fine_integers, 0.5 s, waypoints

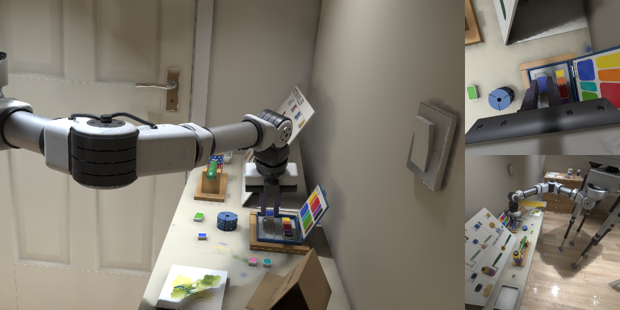R 774 -281 49, 30 18 -94, 73 -67 10, 18. Base. Camera 95 -898 464, 63 71 -31, 76 -64 9
77369,-28138,4871,-27787,-12524,-5466,1782,0,0,0

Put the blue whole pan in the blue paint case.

77389,-27936,3554,-27783,-12524,-5466,0,-18,-11,1
